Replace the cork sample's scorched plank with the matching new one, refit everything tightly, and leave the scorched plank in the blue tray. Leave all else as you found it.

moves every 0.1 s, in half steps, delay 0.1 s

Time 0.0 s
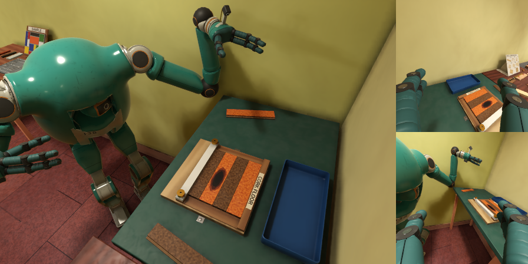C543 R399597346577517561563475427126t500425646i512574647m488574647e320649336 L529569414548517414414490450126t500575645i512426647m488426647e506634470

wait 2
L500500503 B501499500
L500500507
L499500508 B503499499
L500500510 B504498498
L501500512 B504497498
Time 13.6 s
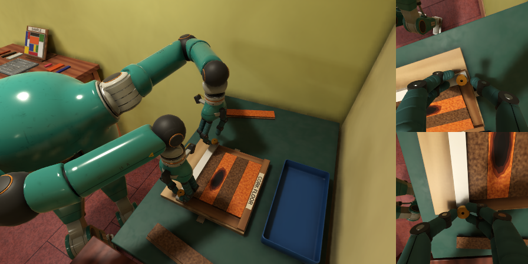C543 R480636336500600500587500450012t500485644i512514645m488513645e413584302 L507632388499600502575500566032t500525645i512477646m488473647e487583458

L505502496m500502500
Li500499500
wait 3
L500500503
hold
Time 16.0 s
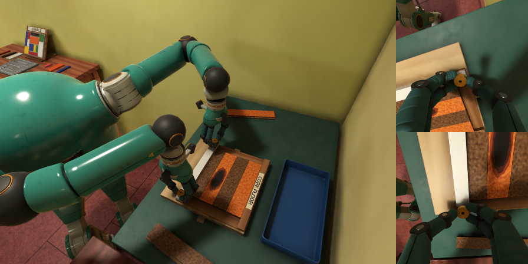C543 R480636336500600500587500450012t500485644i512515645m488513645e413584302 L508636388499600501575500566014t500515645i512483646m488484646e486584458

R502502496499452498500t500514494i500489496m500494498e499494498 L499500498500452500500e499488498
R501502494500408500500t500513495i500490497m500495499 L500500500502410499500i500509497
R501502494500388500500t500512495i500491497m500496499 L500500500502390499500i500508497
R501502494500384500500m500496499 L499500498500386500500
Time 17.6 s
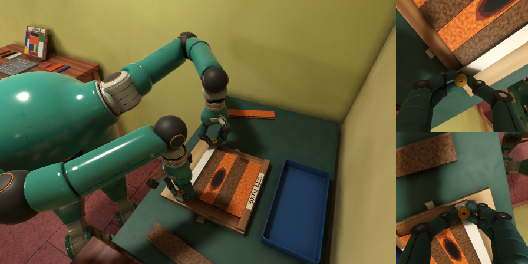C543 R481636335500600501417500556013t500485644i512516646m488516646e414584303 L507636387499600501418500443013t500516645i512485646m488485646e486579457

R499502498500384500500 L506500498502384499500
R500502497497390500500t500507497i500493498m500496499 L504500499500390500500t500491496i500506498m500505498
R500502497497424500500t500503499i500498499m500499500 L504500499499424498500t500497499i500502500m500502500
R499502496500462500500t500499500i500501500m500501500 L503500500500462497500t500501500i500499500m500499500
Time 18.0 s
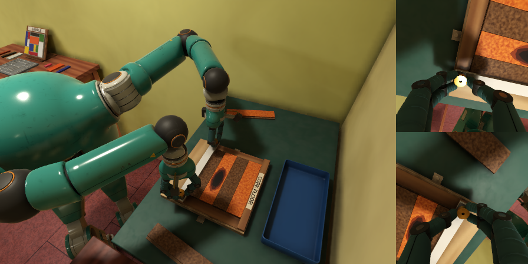C543 R481636336500600500402500479014t500484644i512515646m488516646e414584303 L507636387499600501485501401014t500516645i512484646m488485646e486577457

R499502496500486500500t500498500i500503500m500503500 L503500500502486499500t500502500i500498500m500498500
Rt500498500i500504500m500504500 Lt500503500i500497500m500497500
Rt500498500 Lt500503500i500496500m500497500
L501502502500500500500t500503500i500498500m500497500
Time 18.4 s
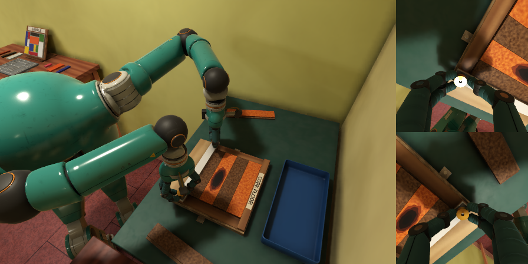C543 R481636335500600500405500469020t500481644i512519646m488519646e414584303 L507636387499600501495501400021t500519645i512481646m488481646e486577457

Rt500498500
Lm500500499
hold
R501502502
Ri500501500m500501500
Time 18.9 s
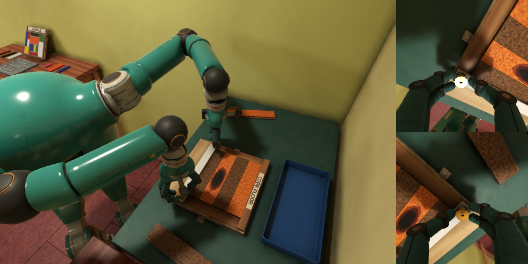C543 R481636335500600500405500469023t500480644i512520646m488520646e414584303 L507636387499600501496501400022t500520645i512480646m488481645e486577457

Rt500498501i500502501m500502500
hold
Rt500498501 Lt500502501
R498498501500524500500 L500500500500526500500
R500496500500568500500 L499498498500572500500
R500496500500598500500e499492498 L497496500500606500500
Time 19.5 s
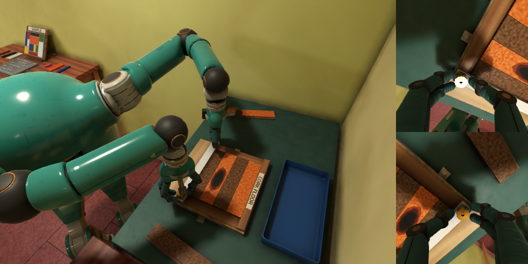C543 R481636335500600500402500482026t500478645i512521647m488522646e414584303 L507636387499600501481501402023t500521645i512480646m488481645e486578457

R500496500500608500500 L497494500500616500500t500501500m500499501
R500494500500610500500 L496496501500618500500i500499500
R500496500500610500500 L497498500500618500500m500498501e500508503
R498500501501610502500 L498500501500618500500i500498501
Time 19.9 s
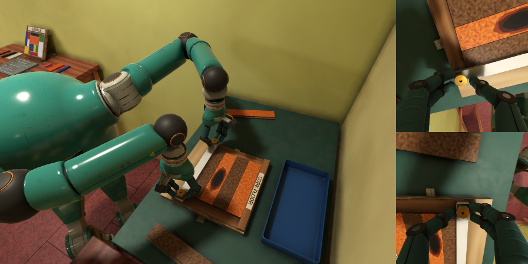C543 R481635335500600500419500559027t500478645i512521647m488522646e414583303 L507635387500600501413500451025t500522646i512480646m488480646e487581458

R497500500501610502500e498496497 L500500503501618502500
R497500500500610500500 L501500502501618502500
R499500498500610500500 L501500502498618501500
R500502500500608500500 L501500502498616501500
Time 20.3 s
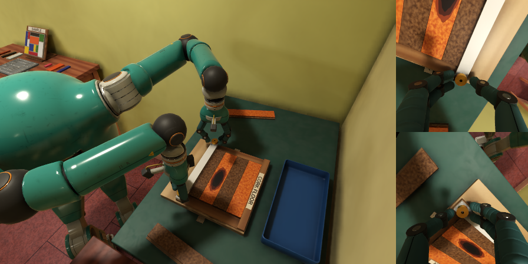C543 R480635335500600500488500599027t500478645i512521647m488522646e413583302 L507635387500600501407499536027t500522646i512478647m488479646e487584458

R498500501498610501500e497496500 L501500502500616500500t500501500
R498500501500610500500 L500500500500618500500
R499498498500610500500 L500500500500618500500
R498500501501610502500e501496502 L503500500500618500500
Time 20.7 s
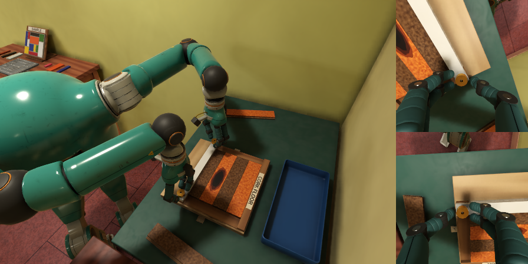C543 R480635335501600500564500577027t500478645i512521647m488522646e413583302 L507635387500600501468499595027t500523646i512478647m488479646e487587458

R500500503500610500500 L503500500500618500500
R501500502500610500500 L503500500500618500500e502510499
R500500503500610500500 L502500499500618500500e498486501
R498500501500608500500 L502500499500618500500e497476502
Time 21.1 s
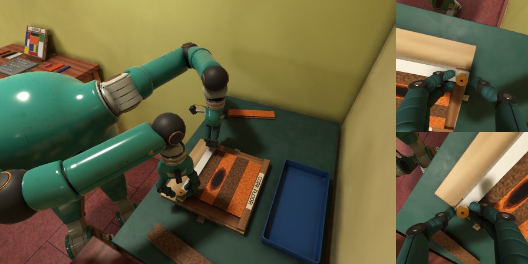C543 R480635336500600500600500505027t500478645i512521647m488522646e413583302 L507635387500600501553500585028t500523646i512478647m488479646e487589458

R500498500500608500500 L502500499500618500500
R501500502500610500500 L499500498500618500500
R501502502500610500500e502500503 L500500497500618500500
R501500502500610500500 L500502500500618500500
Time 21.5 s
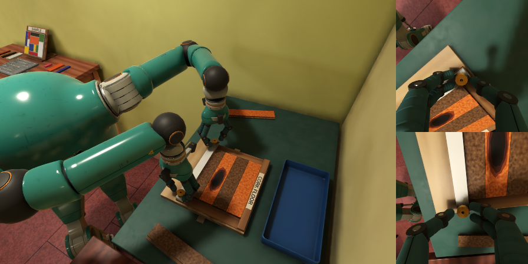C543 R480635336500600499565500424027t500478645i512521647m488522646e413583303 L507635387500600501600500502028t500523646i512478647m488479646e488589457

R502500499500610500500 L499502498500618500500e500494500
R501502502500610500500 L499504498500618500500e497476502
R502504499500610500500 L499506498500618500500
R502504499500610500500e500498500 L500504500500594500500t500495500i500506500m500504501
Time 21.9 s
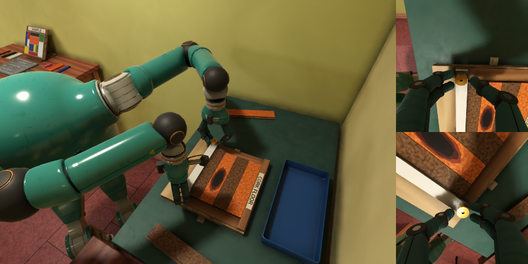C543 R480635336500600500498500400027t500478645i512521647m488522646e414583303 L507636387499600501573501432028t500523646i512478647m488479646e488588457

R502504499500610500500 L502500499500556500500
R502502499500588500500t500505500i500495500m500496500 L500500500500524500500t500495500i500506500m500505500
R500502500501552502500 L499500498500508500500t500497499i500503499m500503499
R500502500500524500500i500495500m500496500 Lt500494498i500505498m500505498
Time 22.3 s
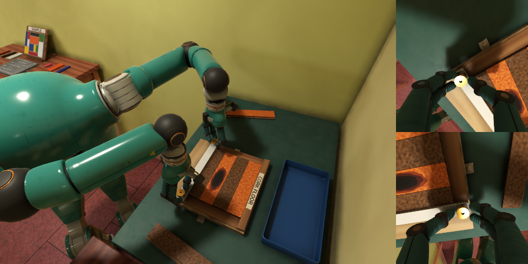C543 R481635336500600500434500425023t500480645i512519647m488520646e414583303 L507636387500600501543501410018t500518646i512483647m488483647e488589457

Rt500501500i500499500m500499500 L500500500t500492497i500507497m500506498
Rt500504498i500496498m500497499 L500500500t500494498i500506498
Rt500509497i500492497m500494498 Lt500493497i500507497
Rt500512495i500490496m500491497
R500500500500474500500t500505499i500495499m500498500 L500500500500474500500t500492497i500508497m500505498
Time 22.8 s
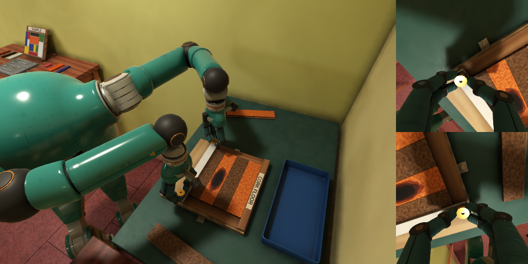C543 R481636336500600500430500429015t500484644i512516646m488516646e414583303 L507636387500600501543501410015t500516645i512484646m488485646e488589457

R500500500500428500500t500506498i500494498m500498499 L500500500500428500500i500508498
R498500501500394500500t500507498i500493498m500497499e500498500 L500500500500394500500t500492497m500506498
R498502501500382500500t500508497 L500500500500382500500t500490497i500508498m500507498
R500502500500382500500t500509497i500490497m500496499 L500500500500382500500t500492497i500506498m500506498e497486502
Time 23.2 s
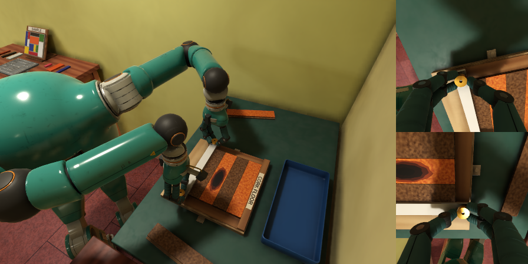C543 R480635336500600499479499402016t500484645i512518647m488515646e414583303 L507636387500600501585501448014t500516645i512485646m488485646e488587457

R498502501500382500500t500510496i500486496m500496499 L500500500500384500500t500490496i500507497
R499500498500382500500i500490496m500493497e496496495 L498500501500384500500t500489496i500508497m500506498
R499500498501380502500t500511496m500492497 L498500501500382500500
R499500498500380500500 L498500501500382500500e496482501
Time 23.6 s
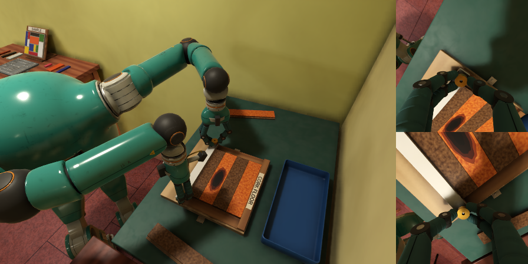C543 R480636336500600499562499422013t500484644i512515646m488515645e414583303 L507636387500600501595500531014t500517645i512485646m488486646e487584458

R499500498502382499500 L498500501500382500500
R499500498502382499500e498498494 L497500500500382500500
R500500500500382500500i500487496m500494499 L497500500500384500500
R500500503500380500500i500483494m500497499 L497500500500384500500
